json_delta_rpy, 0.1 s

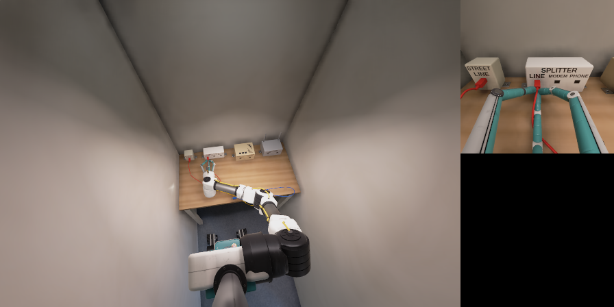R 684 74 40, 93 0 -37, -18 -87 -47, 1, tips 0 -10 199, 3 6 198, -4 3 197. Base. Camera 43 -12 1225, 50 -7 -86, -14 -99 0

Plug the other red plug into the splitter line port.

{"arm": {"position": {"x": -0.4, "y": 0.1, "z": 0.3}, "grip": 0.00, "thumb": {"thumb_x": 0.0, "thumb_y": -4.0, "thumb_z": 2.0}, "index": {"index_x": 4.9, "index_y": 3.4, "index_z": 3.2}, "middle": {"middle_x": -5.4, "middle_y": 3.2, "middle_z": 2.8}}}
